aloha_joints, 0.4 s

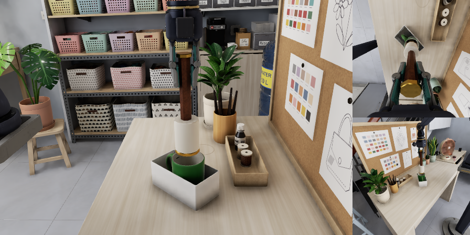R joints -25 21 -7 104 3 55 101, 489 128 295, 0 0 -100, 100 9 0, 25. Camera 507 -476 454, -6 92 -38, 100 5 -4
[-0.432, 0.370, -0.130, 1.816, 0.055, 0.964, 1.762, 0.26]

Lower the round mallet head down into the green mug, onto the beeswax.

[-0.431, 0.422, -0.126, 1.854, 0.064, 0.874, 1.757, 0.15]
